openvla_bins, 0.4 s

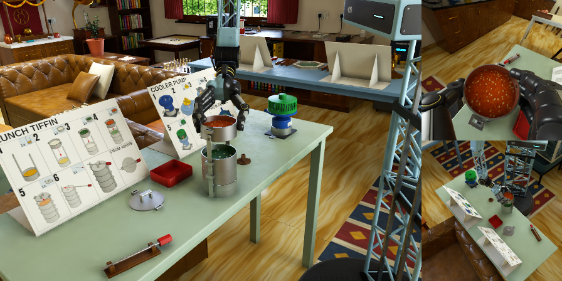R 25 -54 1080, -12 85 -51, -99 -8 10, 104, tips 0 -64 176, 30 45 178, 0 63 178, -30 62 178. Base. Camera 627, -4 -91 -41

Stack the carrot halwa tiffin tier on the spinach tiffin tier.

127 130 129 129 127 126 151 128 128 128 128 128 128 128 128 128 128 128 128 128 128 128
